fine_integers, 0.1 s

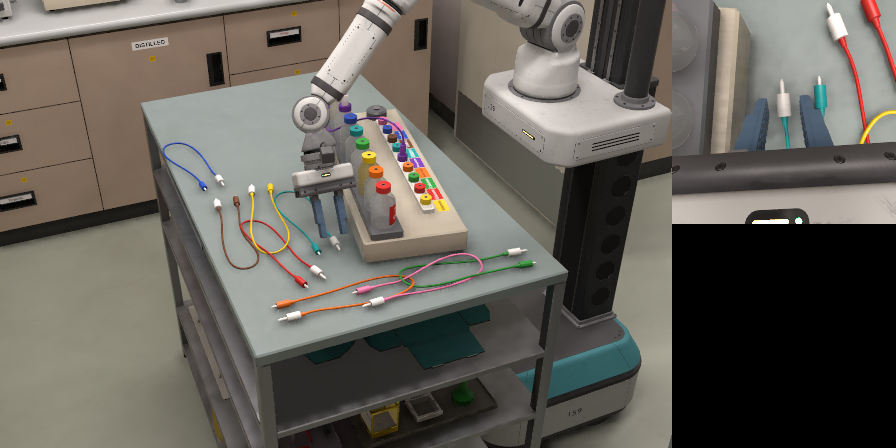R 693 243 33, 3 50 -87, 100 -5 1, 30. Base. Camera 1173 1487 924, -30 -78 -55, -92 38 -3
69290,24275,3298,-19756,-18909,-5358,2966,0,0,0

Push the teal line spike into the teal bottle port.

69157,24283,1936,-19760,-18912,-5376,2966,20,0,0
